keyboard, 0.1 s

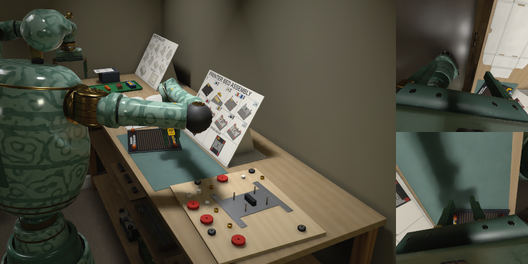R -98 647 1349, 0 100 1, -91 0 -40, 36. L -561 481 1671, 0 100 0, 94 0 34, 110. Base. Camera 720, 0 41 91, 100 -1 0

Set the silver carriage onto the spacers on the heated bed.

R> d16 s18
